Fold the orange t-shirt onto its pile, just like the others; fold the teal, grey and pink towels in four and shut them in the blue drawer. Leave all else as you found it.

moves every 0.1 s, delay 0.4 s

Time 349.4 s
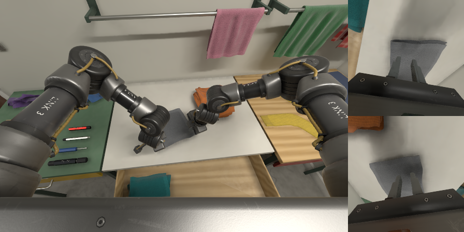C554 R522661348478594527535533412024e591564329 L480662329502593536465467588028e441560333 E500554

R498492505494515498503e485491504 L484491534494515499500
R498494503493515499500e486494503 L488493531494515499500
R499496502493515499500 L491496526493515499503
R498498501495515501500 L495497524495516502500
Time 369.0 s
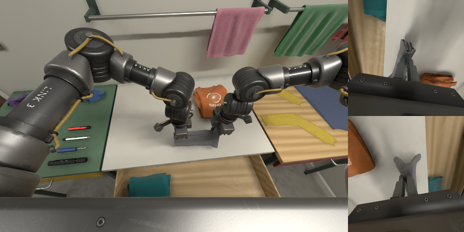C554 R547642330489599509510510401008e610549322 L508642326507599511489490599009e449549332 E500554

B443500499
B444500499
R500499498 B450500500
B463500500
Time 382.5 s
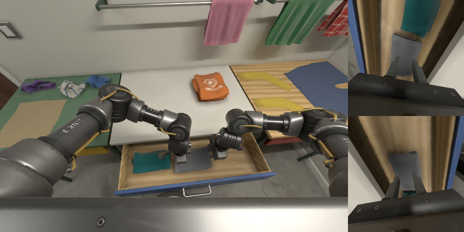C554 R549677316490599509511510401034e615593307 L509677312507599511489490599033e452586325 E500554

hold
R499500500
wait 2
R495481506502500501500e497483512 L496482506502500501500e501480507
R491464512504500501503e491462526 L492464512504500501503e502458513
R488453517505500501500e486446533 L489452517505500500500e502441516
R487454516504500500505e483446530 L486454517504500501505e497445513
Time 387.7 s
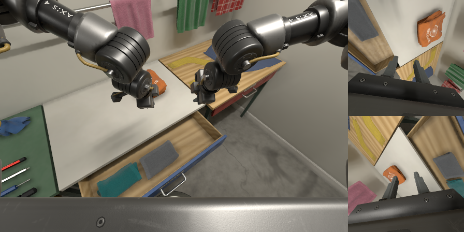C554 R523604353484585551509552415042e585522328 L478604348506585553491448585041e422511321 E500554

B500500418
B500500422
B500500426
R499500500 B500500431
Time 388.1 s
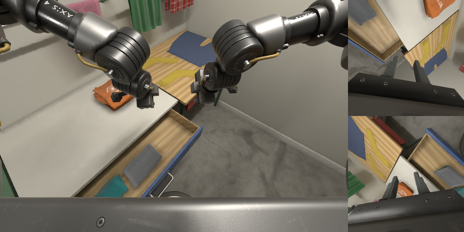C554 R523604353484585551509552415042e585522328 L478604348506585553491448585041e422511321 E500554

B500500437
B500500444
L499500500 B500500452
B500500459
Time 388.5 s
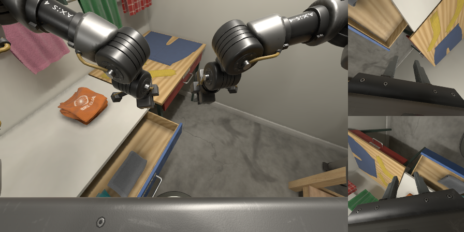C554 R523604353484585551509552415042e589522325 L477604348506585553491448585041e425511324 E500554

L498500500 B500500468
R498499500 B500500475
B500500485
R498500500 L498500499 B501500493
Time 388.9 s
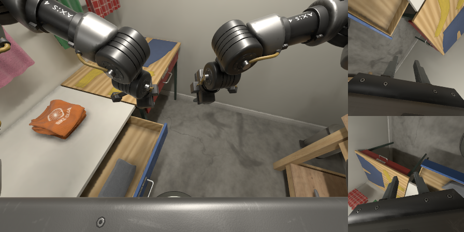C554 R522604353484585551509552415042e588522325 L477604348506585553492448585041e425511324 E500554

B508500499
L498500500500499500500 B521500501
B536500501
B549500501
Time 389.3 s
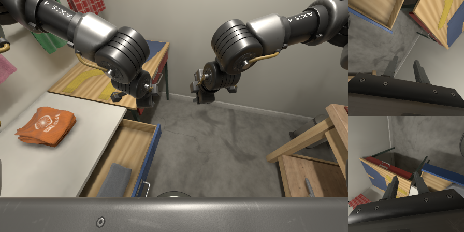C554 R522604353484585551509552415042e588522325 L477604348506585553491448585041e425511324 E500554

B558500500
R500502505 B561500500
B559500500
B552500501
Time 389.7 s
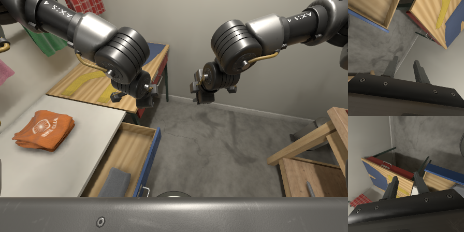C554 R522603353484584551509553416042e588522328 L477603349505584554491447584041e426511326 E500554

L500497495 B542500501
B527500500
B512500500
B504500504
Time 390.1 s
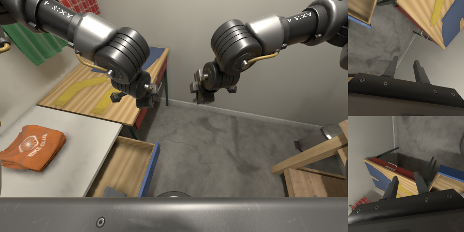C554 R522604352484585550509552415042e588522321 L477605348505585553491448585041e425511319 E500554

B502500512
B504500522
R498501502 B507500532
B510501540
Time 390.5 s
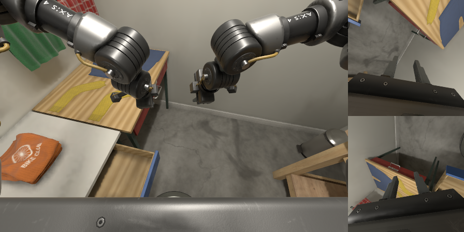C555 R522605352484585550509552415042e588522324 L477605348505585553491448585041e425511322 E500554

L498502503 B512501548
B513501555
R498499498 L498499498 B514501561
B516501568
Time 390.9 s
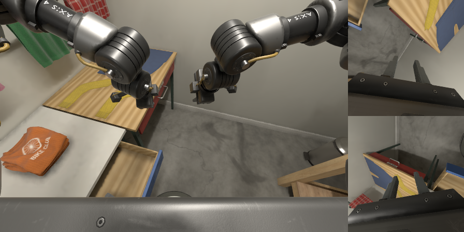C554 R522604353484584551509553416042e588522327 L477604348505584553491447584041e425511325 E500554

R498499499500499500500 B518501575
L499501501 B519502579
B520502583
B520502584
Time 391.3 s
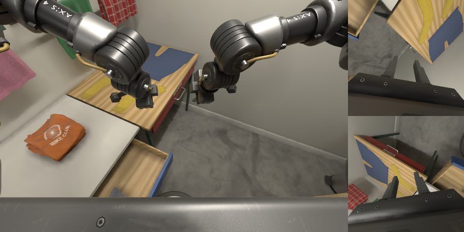C554 R521604353484585551509552415042e590522323 L477604348505585553491448585041e427511325 E500554

R499499499 B520502585
L499499498 B521502587
B521502586
B520502585
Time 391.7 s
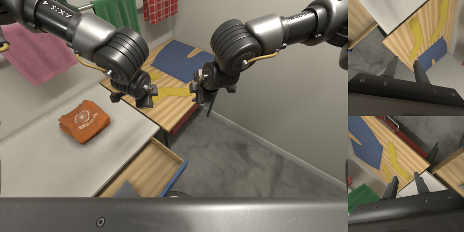C554 R521604353484585550510552415042e591522321 L476604348505585553491448585041e428511324 E500554

B520502584
B519502580
B518502575
B516502570
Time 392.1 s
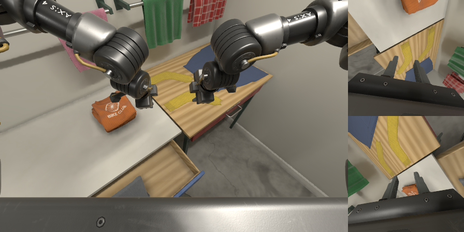C554 R521604353484585551510552415042e591522322 L476604348505585553491448585041e428511325 E500554

B515502564
L502499499 B514501559
R501500499 B512501551
B511501545
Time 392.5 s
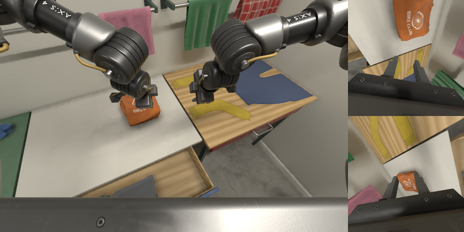C554 R522604353484585550510552415042e591522322 L476604348506585553491448585041e427511324 E500554

B508501536
B506501527
B504501518
R502499499 L502499499 B502501510
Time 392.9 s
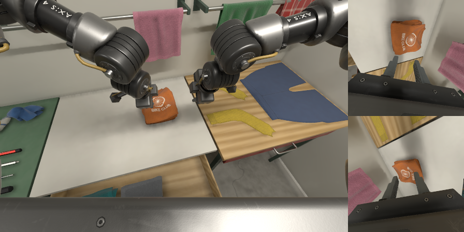C554 R522604353484585550510552415042e590522323 L477604348505585553491448585041e427511324 E500554

R503500499500501500500
L502500500
hold
hold
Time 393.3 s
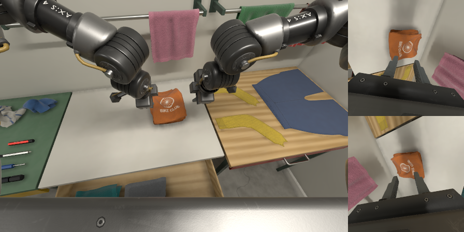C554 R522604353484585551510552415042e589522325 L477604348506585553491448585041e425511323 E500554

hold
R501483513502500500500 L502483512502500500500 B500500500
R504467525505499501500 L505467524505499501500
R506456533507499501500 L507456532507499501500
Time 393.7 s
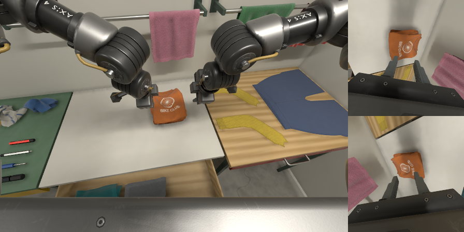C554 R522604353484585551509552415042e588522325 L477604348505585553491448585041e425511324 E500554

R506459533507499501500 L507458531507499501500
R504460535507499501500 L505460533507499501500
R502463536507499501500e508488492 L503463534506499501500e501485491
R502465537507499501500e506489493 L503465536507499501500e503487492
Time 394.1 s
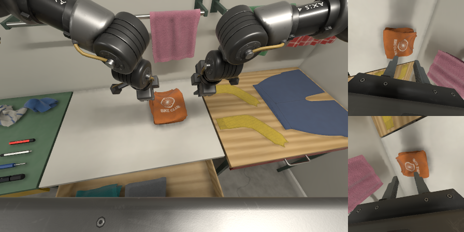C554 R523596359483583554509556417042e591519324 L478596354504582556490444582041e425508322 E500554

R503467537507499501500 L503467536507499501500e504490494
R503469537507499501500 L504469536507499501500e505494497
R502471538507499501500 L504471536507499500500e506496498
R502474539507499501500 L503474537507499500500
